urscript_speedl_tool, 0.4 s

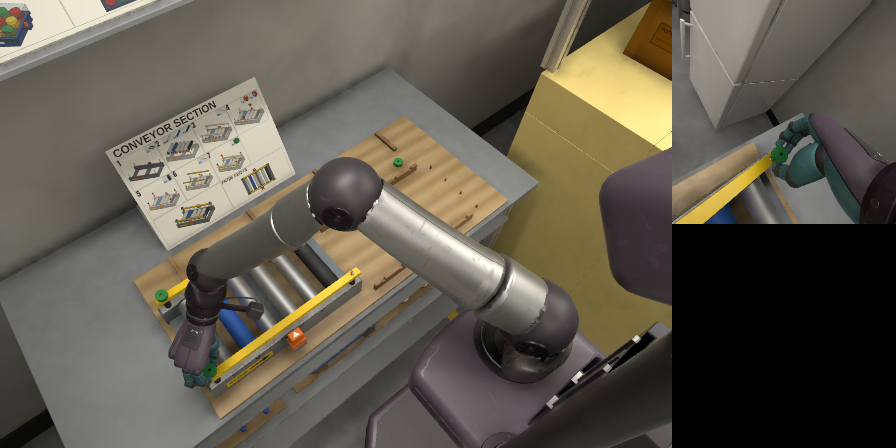R -264 981 307, -1 100 -2, -37 -3 -93, 19, tips 15 30 124, 24 65 125, 6 63 125, -10 43 56, -22 41 51. Base. Camera 1130, -1 83 56, 100 1 0

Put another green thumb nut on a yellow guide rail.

speedl(in_tool([-0.001, -0.001, 0.007, 0.00, 0.00, 0.00]), a=5)
rq_move(244)
set_thumb([0.001, 0.003, -0.002])
set_index([-0.001, -0.003, -0.002])
set_middle([0.000, 0.000, 0.000])
set_ring([0.000, 0.000, 0.000])
set_little([0.000, 0.000, 0.000])
set_base([0.000, 0.000, 0.000])
